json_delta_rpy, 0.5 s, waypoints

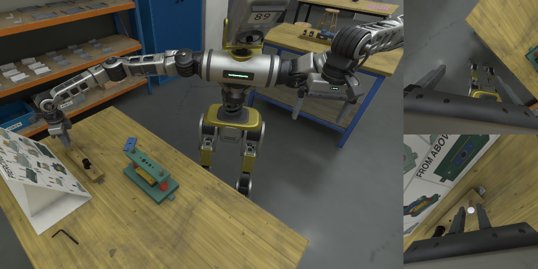R 320 -705 76, 1 0 -100, -88 -47 -1, 26. L 354 238 389, 0 0 -100, 0 -100 0, 110. Base. Camera 916 4 776, -73 -13 -67, -19 98 1

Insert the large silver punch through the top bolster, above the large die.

{"right": {"position": {"x": -0.5, "y": 0.9, "z": -9.0}, "rotation": {"roll": 0.1, "pitch": 0.1, "yaw": 0.1}}, "left": {"position": {"x": 0.0, "y": -0.3, "z": -0.1}}}
